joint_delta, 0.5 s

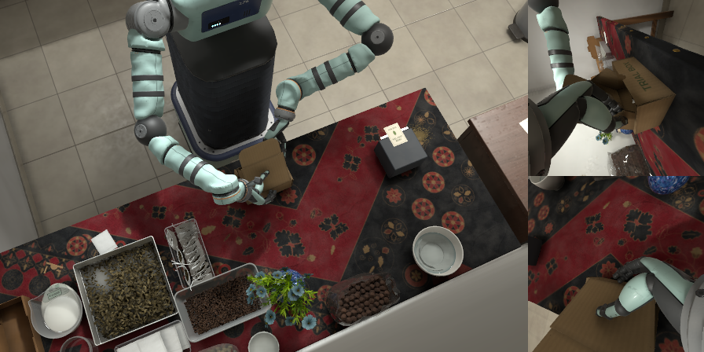R joints 62 35 -32 70 112 -93 92, 586 -77 833, -47 77 -43, 68 0 -74, 57, tips 12 4 105, 18 74 105, 4 74 105. L joints 86 44 -96 117 11 -59 53, 517 -12 829, 80 1 -60, -8 99 -9, 1, tips 12 -28 104, 17 -41 104, 3 -44 105. Torso joints 179. Base. Camera 1035 -356 2318, -30 17 -94, 41 91 4

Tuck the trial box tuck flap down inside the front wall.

R500500500501500500500501t500500500i500500500 L508506504522526484496528t500512500i500483500m500485500 B500500500
